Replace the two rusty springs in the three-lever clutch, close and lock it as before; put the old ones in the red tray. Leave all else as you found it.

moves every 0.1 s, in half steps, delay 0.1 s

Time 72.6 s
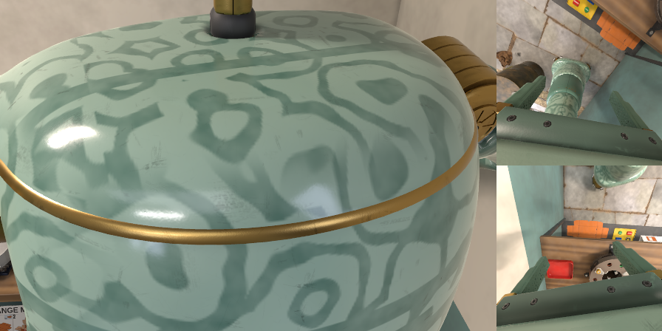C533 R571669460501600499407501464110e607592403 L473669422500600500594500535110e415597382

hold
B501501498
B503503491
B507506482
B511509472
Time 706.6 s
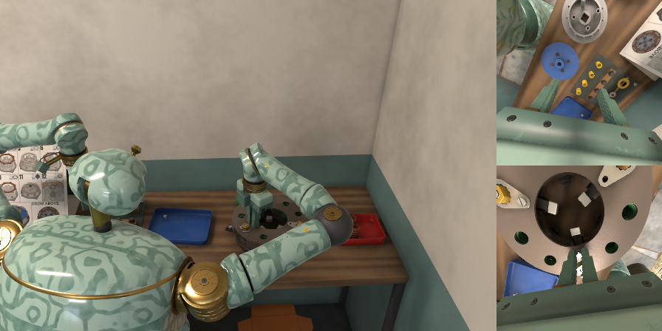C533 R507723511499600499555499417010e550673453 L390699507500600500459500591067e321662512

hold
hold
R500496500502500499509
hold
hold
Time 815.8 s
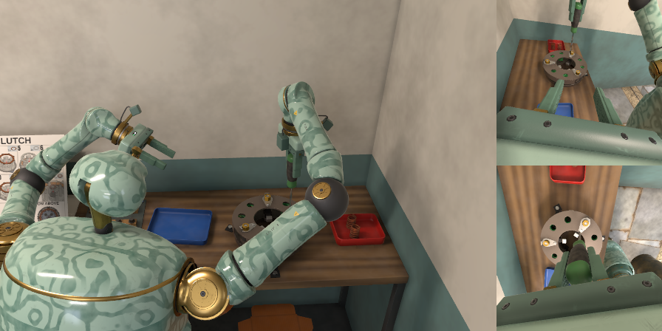C533 R533680514502600500535499406029e543650447 L448677524587542476474500404053e344698527

R503514495499462503500
R503514497501470502500
R499508498
R499504498
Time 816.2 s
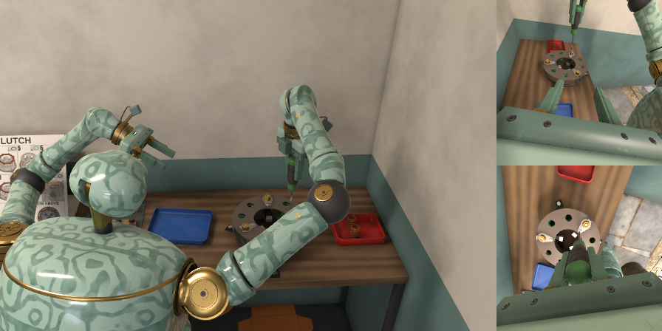C533 R534682514501600500551499414029e544651446 L448677524587542476474500404053e344698527

R501502497
R503502495
R503500491
R505500490
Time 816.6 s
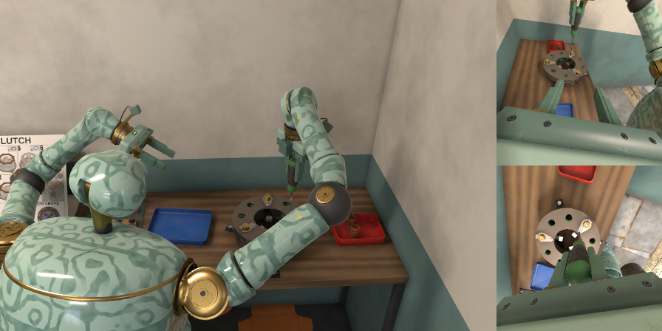C533 R534683513500600501552500414029e545652446 L448677524587542476474500404053e344698527

R504502492
R499504498
R495506504
R496506506497500499500
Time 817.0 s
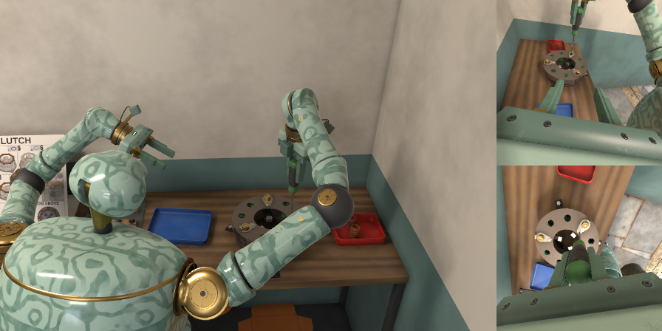C533 R534683512501600501552501414029e545652445 L448677524587542476474500404053e344698527

hold
hold
hold
R501502497
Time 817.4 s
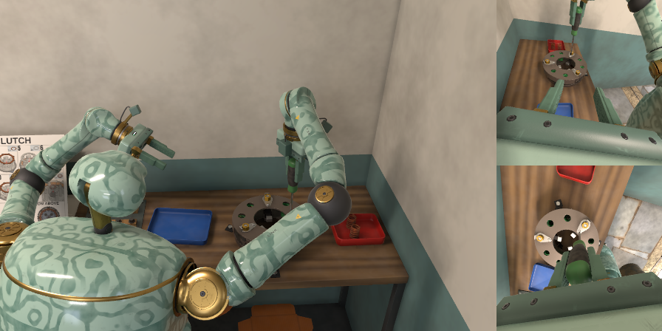C533 R534683513502600500552499414029e544652446 L448677524587542476474500404053e344698527

R503498497
hold
R500500500
R497500503
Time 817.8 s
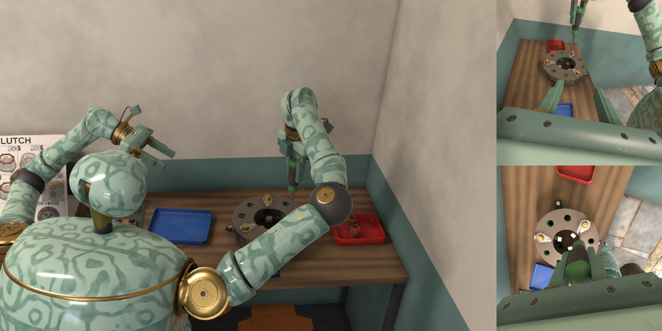C533 R534683513501600500552500414029e545652445 L448677524587542476474500403053e344698527

R496500506
R494500508
hold
R500502500
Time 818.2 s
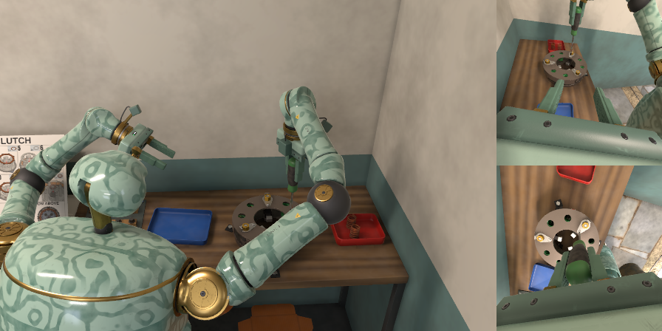C533 R534683514502600499552498414029e543651447 L448677524587542476474500404053e344698527

R503504495
R503506495
hold
hold
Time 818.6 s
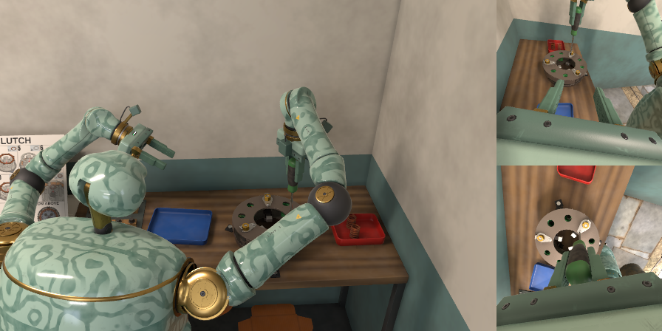C533 R534683513501600500552499414029e544652446 L448677524587542476474500404053e344698527

R500496500
R500486500
R499474498
R499470496
